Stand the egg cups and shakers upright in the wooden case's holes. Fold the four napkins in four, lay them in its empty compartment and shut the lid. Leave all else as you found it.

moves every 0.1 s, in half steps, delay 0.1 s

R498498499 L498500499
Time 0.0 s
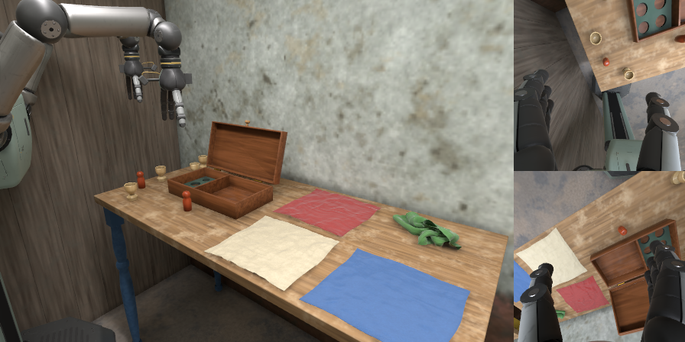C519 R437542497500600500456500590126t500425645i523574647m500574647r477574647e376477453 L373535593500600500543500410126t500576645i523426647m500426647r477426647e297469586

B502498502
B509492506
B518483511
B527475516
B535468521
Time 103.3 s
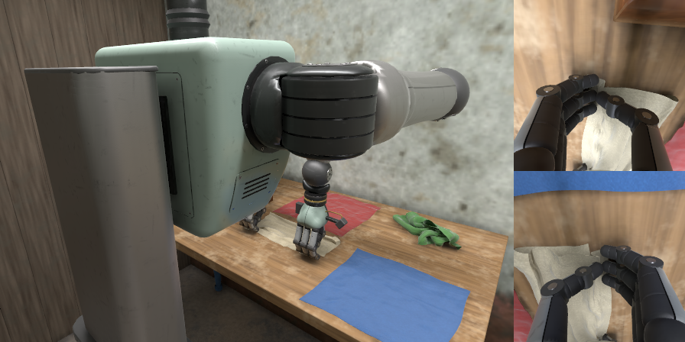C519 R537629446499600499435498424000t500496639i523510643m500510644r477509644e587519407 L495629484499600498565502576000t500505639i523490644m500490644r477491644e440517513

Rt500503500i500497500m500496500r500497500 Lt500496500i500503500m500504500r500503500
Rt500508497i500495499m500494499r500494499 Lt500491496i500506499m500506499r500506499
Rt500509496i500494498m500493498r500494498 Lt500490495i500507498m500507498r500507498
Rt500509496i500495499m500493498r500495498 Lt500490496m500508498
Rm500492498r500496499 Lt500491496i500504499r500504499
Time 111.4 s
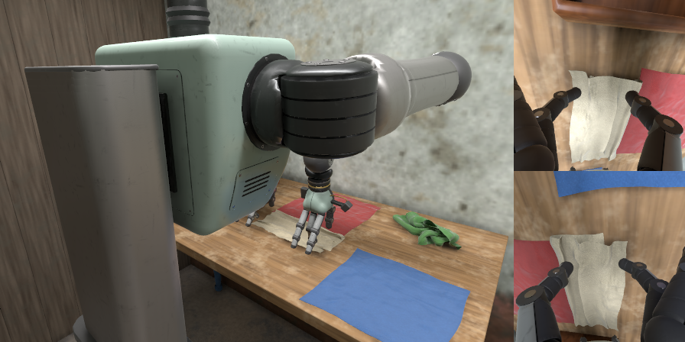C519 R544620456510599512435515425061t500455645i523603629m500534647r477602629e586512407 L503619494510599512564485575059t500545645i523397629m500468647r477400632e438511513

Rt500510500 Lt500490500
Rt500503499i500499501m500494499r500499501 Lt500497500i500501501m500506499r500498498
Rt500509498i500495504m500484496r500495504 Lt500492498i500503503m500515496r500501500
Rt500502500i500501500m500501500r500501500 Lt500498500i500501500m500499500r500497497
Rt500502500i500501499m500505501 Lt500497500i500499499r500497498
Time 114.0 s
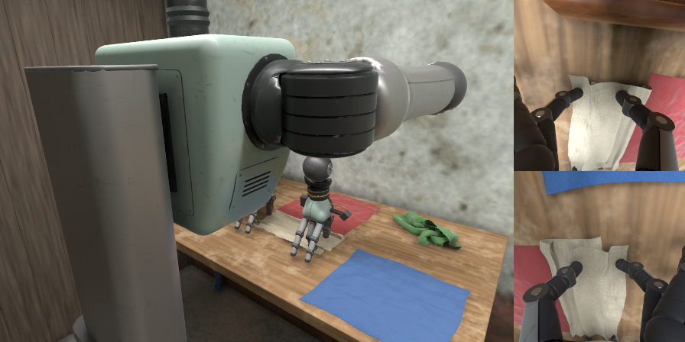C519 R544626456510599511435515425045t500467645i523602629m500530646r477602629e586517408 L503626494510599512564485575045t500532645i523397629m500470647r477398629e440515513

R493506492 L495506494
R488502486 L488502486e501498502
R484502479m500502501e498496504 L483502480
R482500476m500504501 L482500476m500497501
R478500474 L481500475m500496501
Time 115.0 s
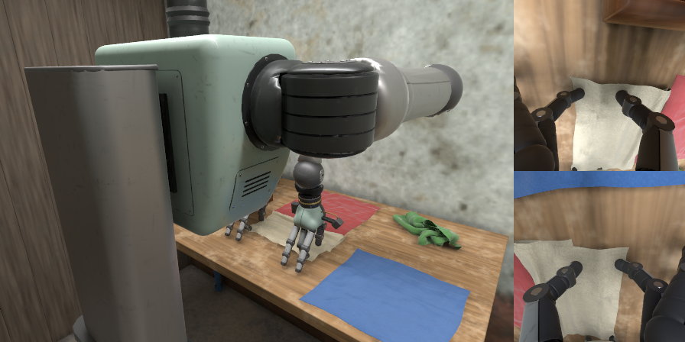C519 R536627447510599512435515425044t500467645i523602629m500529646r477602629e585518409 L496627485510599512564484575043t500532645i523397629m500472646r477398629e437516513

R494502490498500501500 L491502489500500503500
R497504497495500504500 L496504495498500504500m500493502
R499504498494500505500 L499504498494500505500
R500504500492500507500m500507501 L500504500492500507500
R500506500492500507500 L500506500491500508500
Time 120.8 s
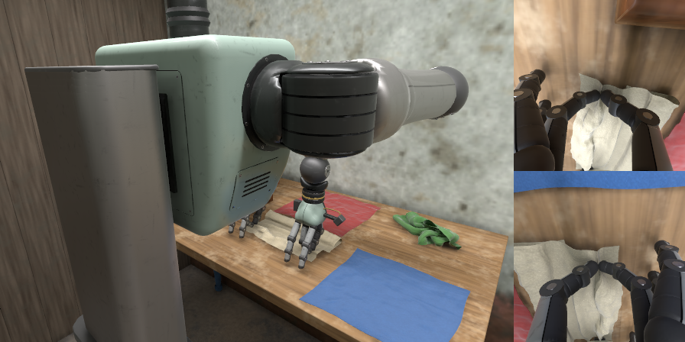C519 R535626445498600498435498424000t500490643i523579645m500506644r477578645e586519407 L494626484499600499565502576000t500511643i523423645m500494644r477423645e440516513

R499482498 L500480497t500484492
R499484498 L500484497e500484500
R500488500 L500488497
R500492500
hold
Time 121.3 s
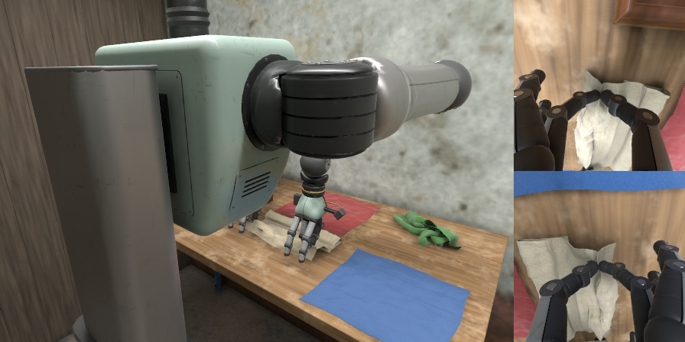C519 R535622446498600499435498424000t500490643i523578645m500506644r477578645e587516407 L494622484499600499565501576000t500511643i523423645m500494644r477423645e439512513

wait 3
R500500497
hold
R500494497 L500492500
R500484500 L500482500
R503470503 L503470500
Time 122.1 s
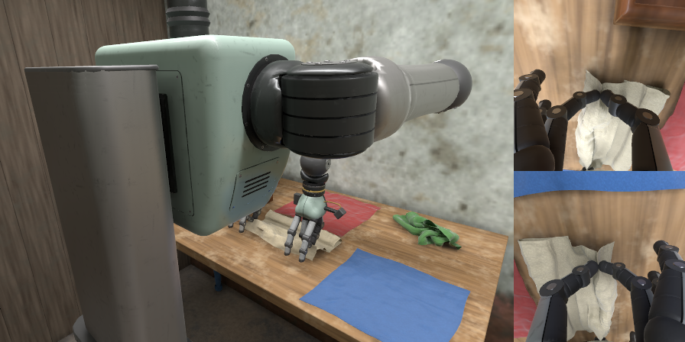C519 R535622445498600498435498424000t500490643i523578645m500506644r477578645e587515407 L494621484499600499565502576000t500511643i523423645m500494644r477423645e439512513

R505458503502500499500e503464495 L503458500
R505454503 L503452503
R504452502 L503450503502500499500
R505452503 L504450502
R505452503 L504452502
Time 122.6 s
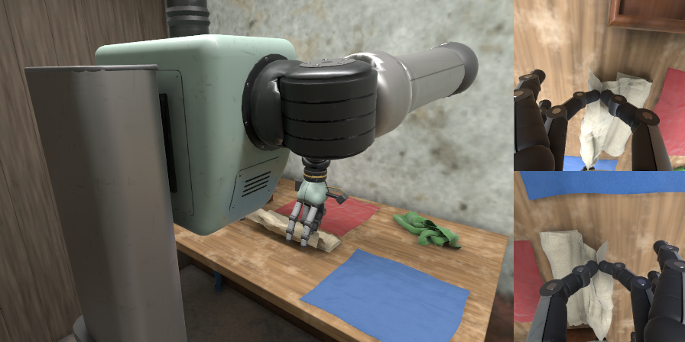C519 R536611447499600499435499424000t500490643i523578645m500506644r477578645e588507405 L495611485499600500565501576000t500511643i523423645m500494644r477423645e436506513

R504452505 L503452503
R505452503502500499500e495452491 L503450500
R503450500e491442492 L500450497e489466494
R500450497e492448491 L498450494502500499500e491458489
R495452494 L495452491e492450488
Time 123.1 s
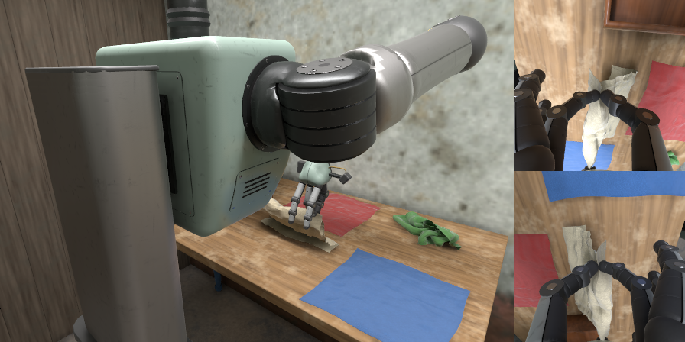C519 R538598448499600500435500424000t500490643i523578645m500506644r477578645e587496403 L496598486500600500565500576000t500511643i523423645m500494644r477423645e434498511

R494456490 L494456490e492458488
R492458488 L491458487
R491458487 L488458484
R488460486 L487460485
R487460485e490462488 L487460485e485468486
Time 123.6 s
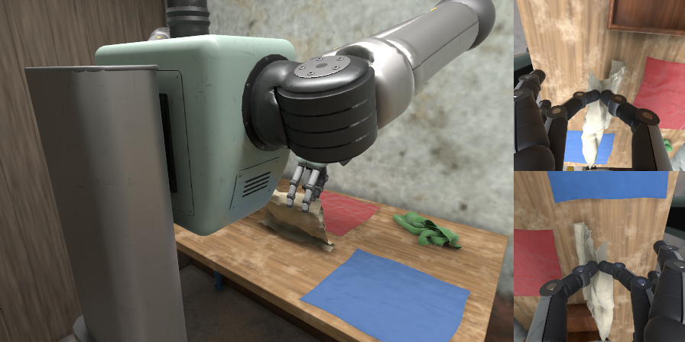C519 R536586446499600500435500424000t500490643i523578645m500506644r477578645e587488399 L494586483500600501565499576000t500511643i523423645m500494644r477423645e430488509

R488458484e484450485 L487458482e486456481
R488458484e487456485 L487458482e486462483
R488460484 L487460482e484474488
R487460485 L488460484e482480489
R488460486 L488460484e484480488
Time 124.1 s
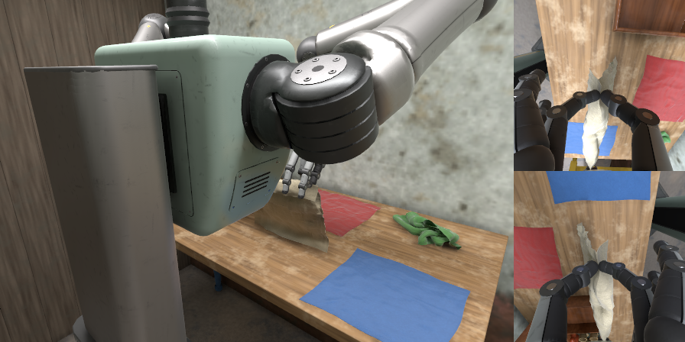C519 R533575442499600500435500424000t500490643i523578645m500506644r477578645e584477395 L490575479500600501565499576000t500511643i523423645m500494644r477423645e426480505

R490460485 L488460484e483472483
R491470487 L490470485e486470483
R495478491 L494480490e490476485
R498488494 L498488494e495486491
hold
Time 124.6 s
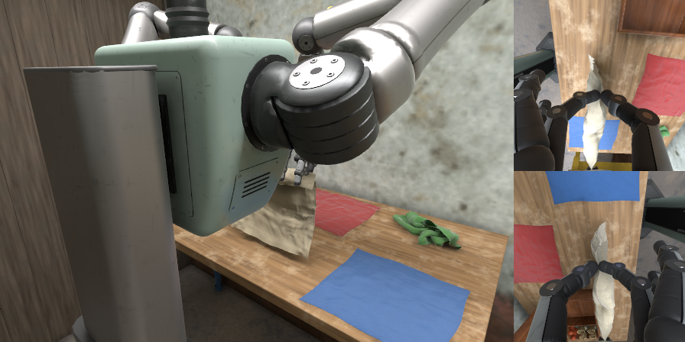C519 R531566439499600500435500424000t500490643i523578645m500506644r477578645e583472392 L488566476500600501565499576000t500511643i523423645m500494644r477423645e421473501

hold
hold
R499500498
hold
hold
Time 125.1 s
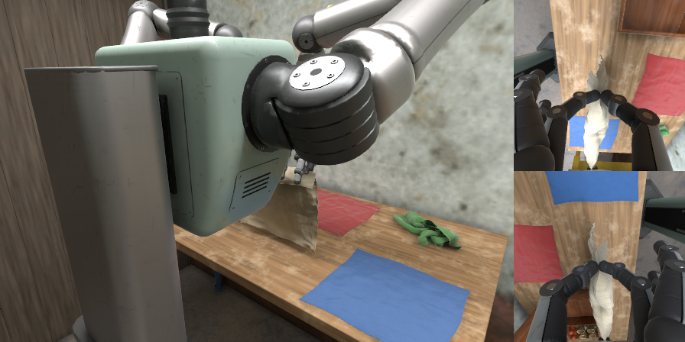C519 R530566439499600500435499424000t500490643i523578645m500506644r477578645e583472391 L488566476500600501565500576000t500511643i523423645m500494644r477423645e421472500

hold
hold
hold
hold
hold
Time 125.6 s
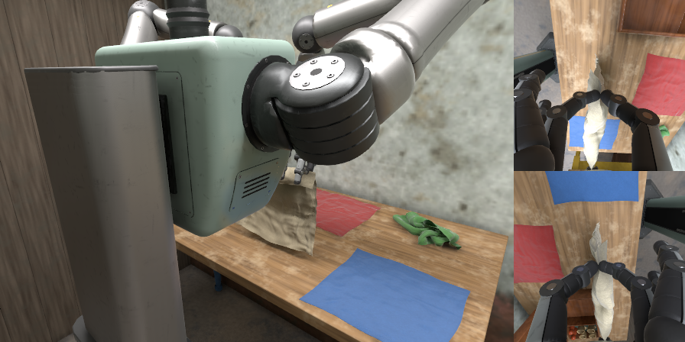C519 R531566439499600500435499424000t500490643i523578645m500506644r477578645e583472391 L488566476500600501565500576000t500511643i523423645m500494644r477423645e421472500

hold
hold
hold
hold
hold
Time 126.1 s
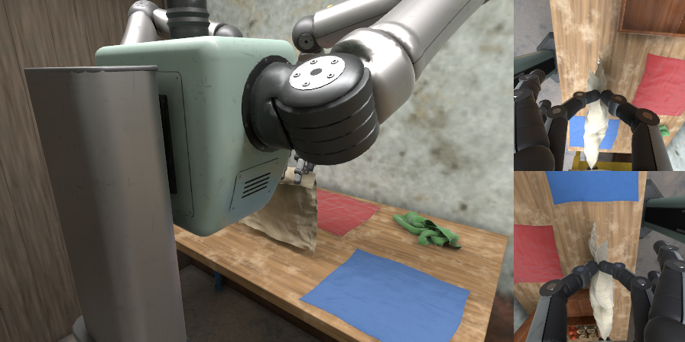C519 R531566439499600500435499424000t500490643i523578645m500506644r477578645e583472391 L488566476500600501565500576000t500511643i523423645m500494644r477423645e421472500

hold
hold
R499508498 L499508498
R500516500 L500516500
R505528503 L504528505
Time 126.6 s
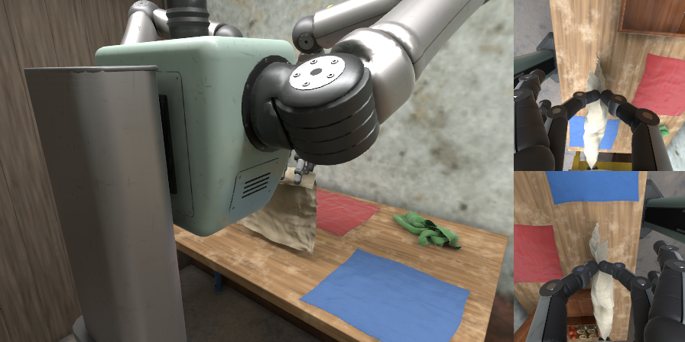C519 R530566439499600500435500424000t500490643i523578645m500506644r477578645e583472392 L488566476500600501565500576000t500511643i523423645m500494644r477423645e421473500

R511534509 L510534512
R516536518 L516534518
R521534524 L520534523
R522532526 L522534526
R524532524 L522532526
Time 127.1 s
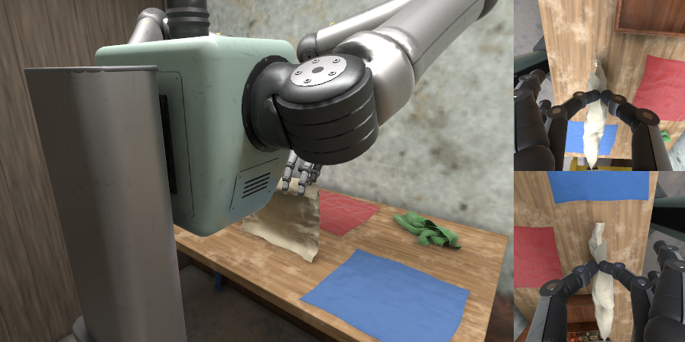C519 R534575444499600500435499424000t500490643i523578645m500506644r477578645e584478395 L491575480499600500565500576000t500511643i523423645m500494644r477423645e426477504

R524532524 L522532526e525512507
R522534526 L524532527
R522532526 L524532527
R522534526502500499500 L522532526
R524532527 L522532526
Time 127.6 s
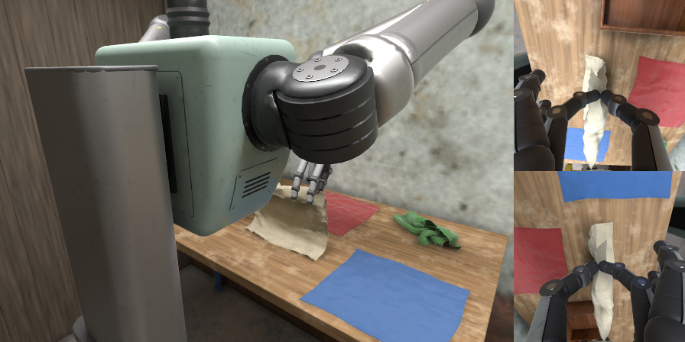C519 R540583450499600499435499424000t500490643i523578645m500506644r477578645e585484399 L497583487500600500565500576000t500511643i523423645m500494644r477423645e433482506

R522532526 L522532526
R524532527e495516515 L524532527
R524534524 L524532527
R524532524 L524532527
R522532526 L524532527
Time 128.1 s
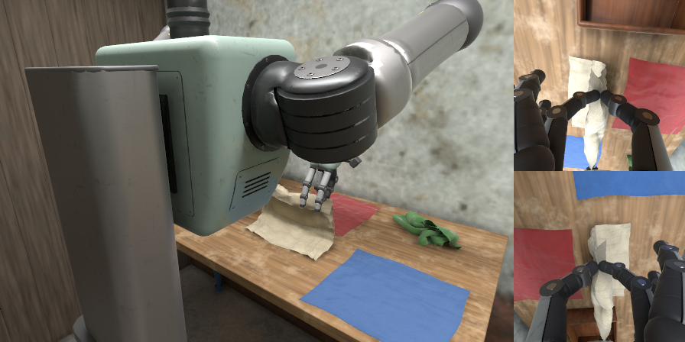C519 R547593459500600500435500424000t500490643i523578645m500506644r477578645e584489403 L504593495500600500565500576000t500511643i523423645m500494644r477423645e440487508

R524534527 L524532527
R524534527 L522532526
R522532526 L522532526
R521528524 L521530524e521534506
R516522518 L516522518e515530505
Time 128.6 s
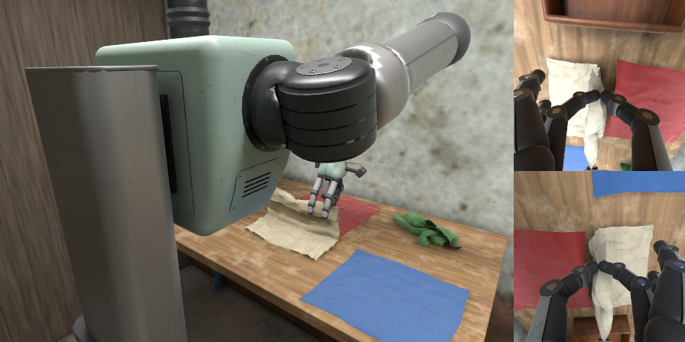C519 R553602466500600500435499424000t500490643i523578645m500506644r477578645e583496408 L510602502500600500565500576000t500511643i523423645m500494644r477423645e447493509

R511516509 L509514511
L504504505
hold
R499498498 L500498497
hold
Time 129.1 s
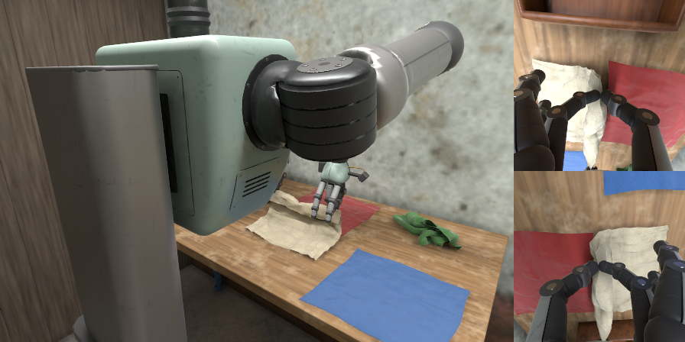C519 R556607470500600500435500424000t500490643i523578645m500506644r477578645e582499410 L513606507500600500565500576000t500511643i523423645m500494644r477423645e449497510

hold
hold
hold
R496502493498500501500 L495502494498500501500
R492506488495500504500 L491506489495500504500
R488510484492500507500 L488510484492500507500
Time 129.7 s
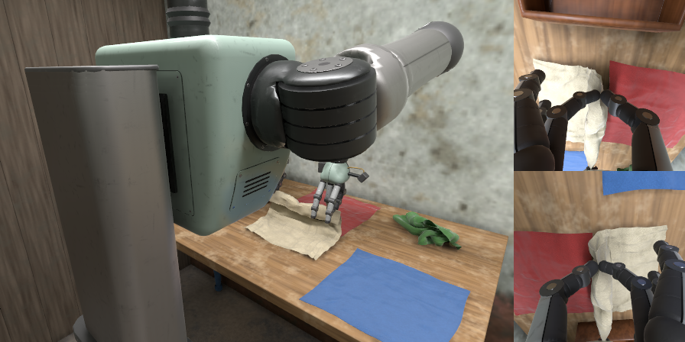C519 R556607469499600499435499424000t500490643i523578645m500506644r477578645e582499410 L513607506499600499565501576000t500511643i523423645m500494644r477423645e449497510

R486512481489500509500 L487512482489500509500
R483514478489500509500m500475485 L486514481489500509500
R483514478489500509500 L484514479489500509500
R482514479489500509500 L483514478489500509500
R482514479489500509500 L484514479489498509500
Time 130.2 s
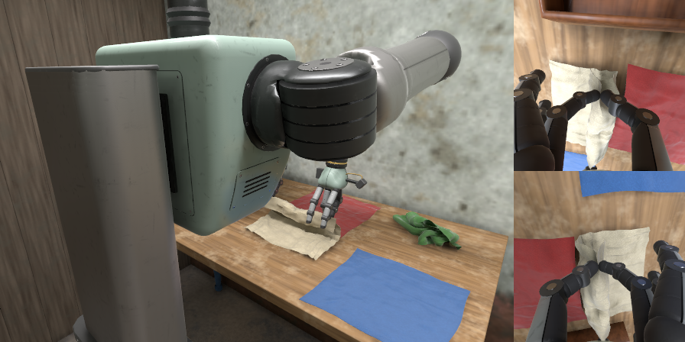C519 R552611464491599489435486425000t500490643i523578645m500506644r477578645e582503411 L509611501491599490564514575000t500510643i523423645m500494644r477423645e451500510

R483514478489500509500 L484514479489498509500
R483514478488500510500 L484514479489500509500
R483514478489500509500 L484514479489500509500
R483514478489500509500 L483516480488500510500
R483514478489500509500 L483516480489500509500
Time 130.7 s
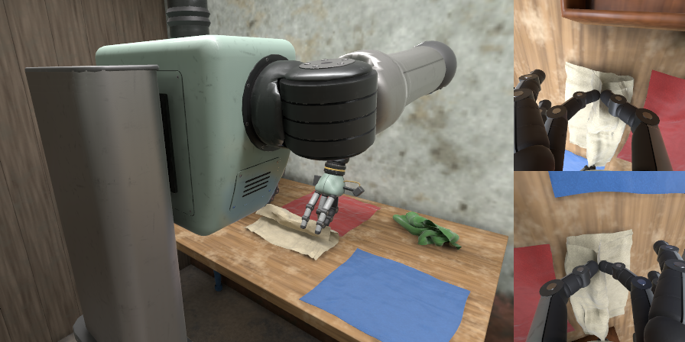C519 R547615458482596480437473427000t500490643i523578645m500506644r477578645e581507412 L505615496483596480562527574000t500510643i523423645m500494644r477423645e454504510

R482516476489500509500 L484514479489500509500
R483516478489500509500 L484514479489500509500
R483516478488500510500 L484516479489500509500
R483514478489500509500 L484514479489500509500
R483514478489500509500t500514493m500478487 L484514479489500509500
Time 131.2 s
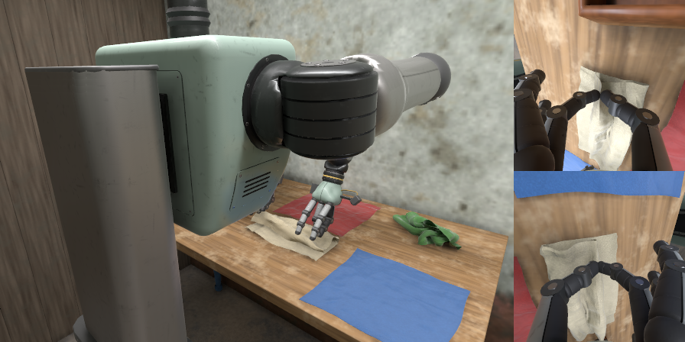C519 R542619452474591469440460431000t500492642i523578645m500503643r477578645e581512413 L500619490474592470559539570000t500510643i523423645m500494644r477423645e458508509

R483514478489500509500m500478487 L484514479489500509500
R483516480489498509500t500497503i500525484m500504504r500525484 L486514481489500509500
R490516488t500499502m500501503e489514509 L490516488492500507500m500524486
R498516494497500503500t500500502e491508508 L496518495
R502516499t500503501 L500516500
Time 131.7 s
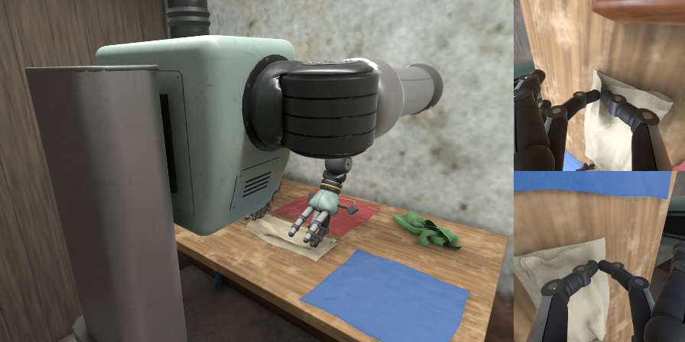C519 R538623448468587462444450434000t500489644i523599633m500506646r477598632e579517415 L497623486467587462556550566000t500510643i523423645m500494644r477423645e461513509

R500512500t500504500 L503512500
R500506500t500504498m500493497
Rt500512494i500496503m500481490r500496504
Rt500518490i500494505m500471482r500494505
Rt500520489i500494505m500469480r500494505
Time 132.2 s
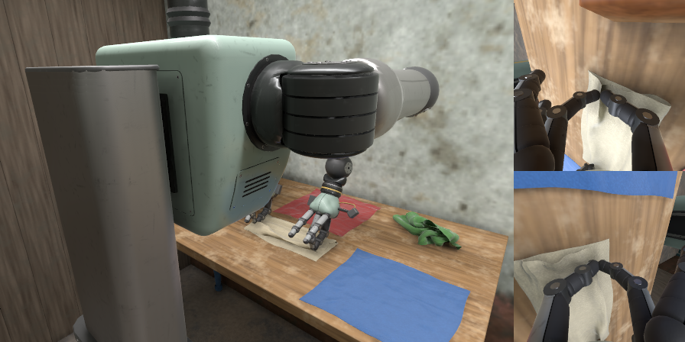C519 R539626449467586462444450434000t500491645i523601630m500504646r477602630e577519416 L497626487467587462556550566000t500510643i523423645m500494644r477423645e463515508

Ri500495504m500471481r500495504
R500498500502500499500t500510494i500498501m500482488r500499501
R502494499505500496500t500490499i500503497m500507498r500503497
R502492499509500492500t500475501i500507494m500525501r500506495
R502488499512500490500m500527502r500506495
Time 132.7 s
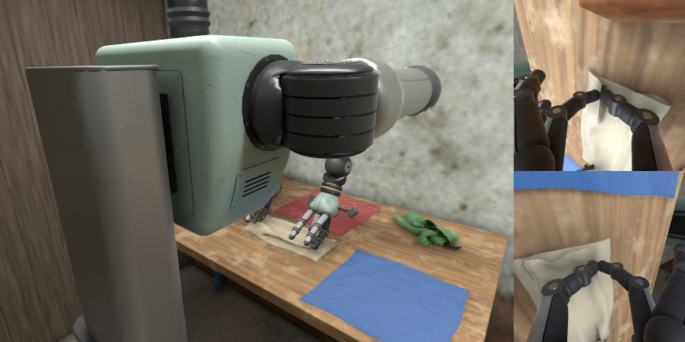C519 R539625449469588464443452433000t500489643i523597634m500506644r477597634e578518416 L497625487468587462556550566000t500510643i523423645m500494644r477423645e463515508

R503486500514500488500t500479501m500524502
R503486500514500488500i500502498
R503488500514500488500t500494500
R503488500514500488500
R504488502514500488500
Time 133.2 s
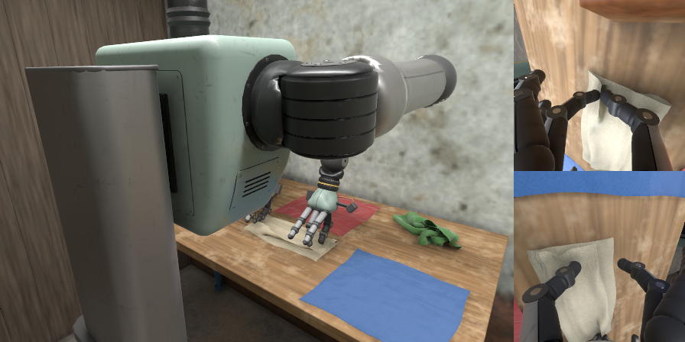C519 R540622449478594474439466429050t500465645i523602629m500533647r477603629e582513412 L497625487468587462556550566000t500510643i523423645m500494644r477423645e463515508

R504490502514500488500
R505492503514500488500i500500501
R508494506515500490500
R511496509515500490500
R514500509514500488500i500499500
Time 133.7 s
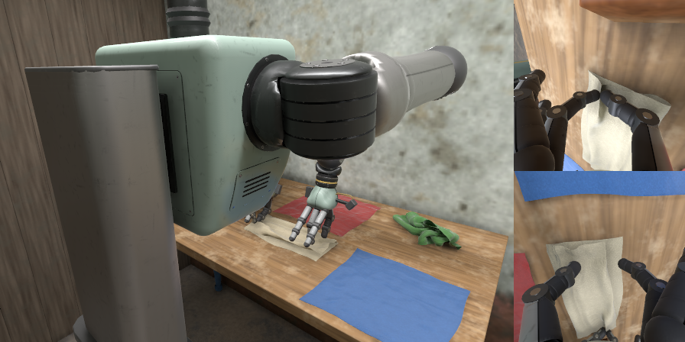C519 R542620451489599488436484425051t500465645i523603629m500534647r477603629e585509409 L497625487468587462556550566000t500510643i523423645m500494644r477423645e463515508

R514502509514500488500
R514500509514500488500i500501499
R512500508511500491500i500502498
R508500506508500493500
R501504502i500504497
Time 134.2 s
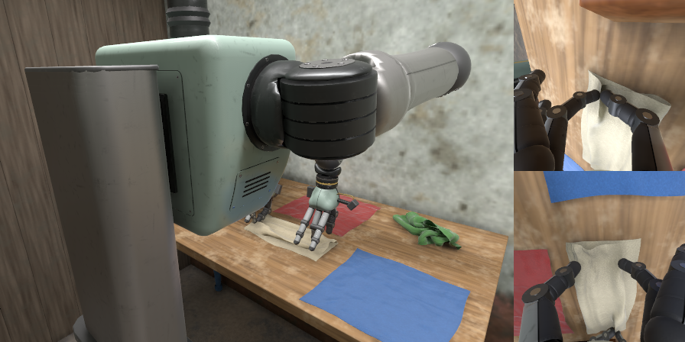C519 R546620455499600499435498424051t500465645i523600632m500534647r477603629e586508408 L497625487468587462556550566000t500510643i523423645m500494644r477423645e463515508

R499508498502500499500
R500512497i500503497
R500514497i500501499
R499516498
R499518498
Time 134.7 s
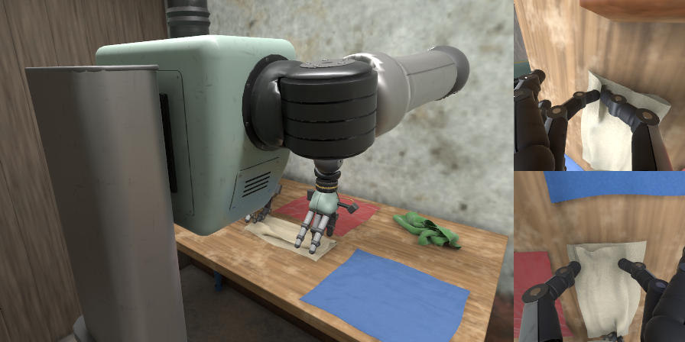C519 R546623455500600500435500424051t500465645i523603629m500534647r477603629e585509408 L497625487468587462556550566000t500510643i523423645m500494644r477423645e463515508

R499518498
R499516498
R500514497
R500510497t500499500m500501500
R497504497t500497500m500502500
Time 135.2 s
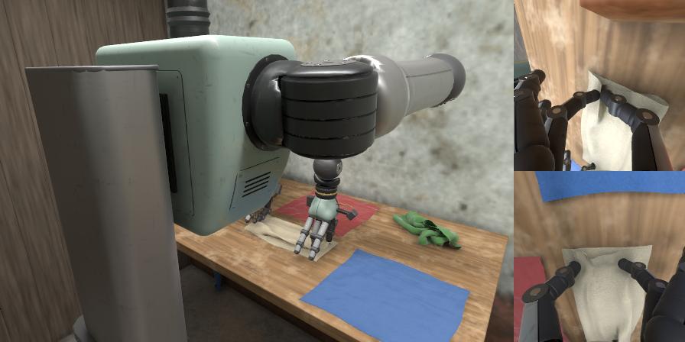C519 R546628455500600500435500424051t500465645i523603629m500534646r477603629e585513409 L497625487468587462556550566000t500510643i523423645m500494644r477423645e463515508

R498504494t500498500
R498504494t500495500m500505500
R496504493t500497500m500504501
R496504493t500494500m500508501
R496504493t500497500m500506501
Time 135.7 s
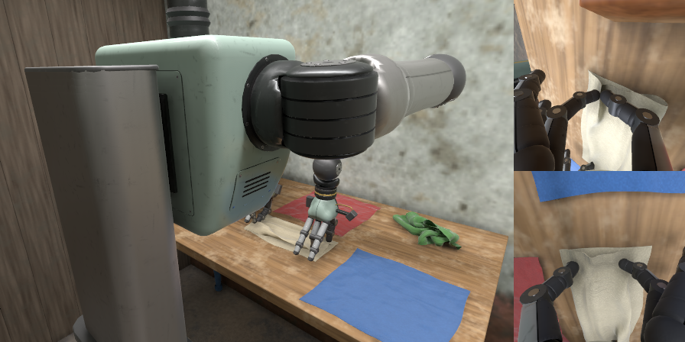C519 R546628454500600500435500424055t500462645i523603629m500534646r477603629e585513409 L497625487468587462556550566000t500510643i523423645m500494644r477423645e463515508

R496504493t500494500m500510501
R495504491t500497500m500508501e495498504
Rt500493500m500512501
R496504493t500496500m500510501
R496504493t500493500m500513500
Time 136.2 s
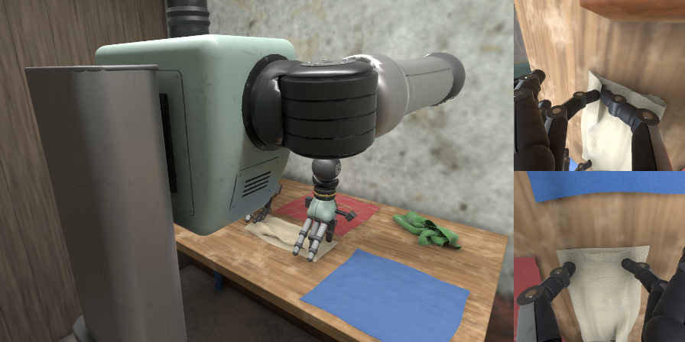C519 R545628454500600500435500424066t500456645i523603629m500539646r477603629e585512409 L497625487468587462556550566000t500510643i523423645m500494644r477423645e463515508

R495504491t500499500
R495504491t500498500m500513500
R496502493t500497500m500512500
hold
hold
